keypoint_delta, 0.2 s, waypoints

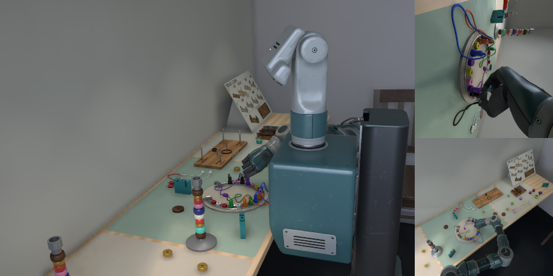R 103 652 1470, -67 66 34, -45 1 -89, 0, tips 18 39 106, 20 49 107, 7 45 62, -10 43 55, -22 42 51. Base. Camera 699, -2 32 95, 100 6 0

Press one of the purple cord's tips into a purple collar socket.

R502506500502501505498501497t504524482i505478481m500500500r500499499l501500500 B500500500
